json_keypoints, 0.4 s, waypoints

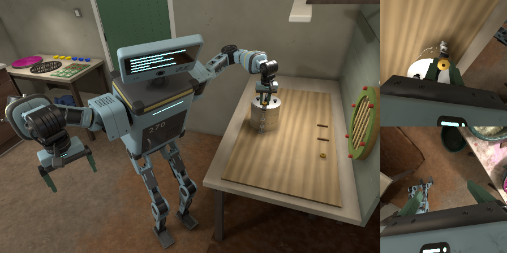R 379 -484 428, 0 0 -100, 0 -100 0, 110. L 291 545 228, 0 0 -100, -74 -68 0, 27. Base. Camera 1036 -499 973, -67 47 -58, 61 79 -7
{"right": {"points": [378.4, -484.5, 547.9, 378.5, -419.5, 427.9, 378.5, -549.5, 427.9]}, "left": {"points": [291.7, 544.8, 348.3, 274.1, 529.4, 228.3, 308.7, 561.2, 228.3]}, "base": [0.0, 0.0, 0.000]}

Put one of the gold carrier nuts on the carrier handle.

{"right": {"points": [378.6, -484.7, 547.8, 378.7, -419.6, 427.8, 378.7, -549.6, 427.7]}, "left": {"points": [290.6, 545.1, 329.1, 283.1, 538.9, 209.0, 297.9, 552.4, 209.1]}}
